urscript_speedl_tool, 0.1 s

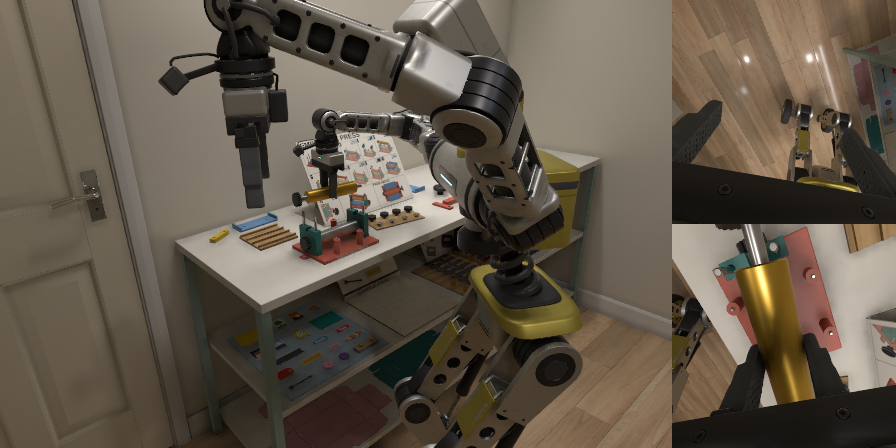R -41 446 1338, -1 100 0, -51 0 86, 36. L -108 180 591, 0 100 0, -8 0 100, 110. Base. Camera 622, -2 38 93, 100 5 0

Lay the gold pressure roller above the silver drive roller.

speedl(in_tool([-0.008, -0.006, 0.074, 0.00, 0.00, -0.37]), a=5) # right
rq_move(201) # right
speedl(in_tool([0.000, 0.000, 0.000, 0.00, 0.00, 0.00]), a=5) # left
rq_move(0) # left
set_base([0.000, 0.000, 0.00])
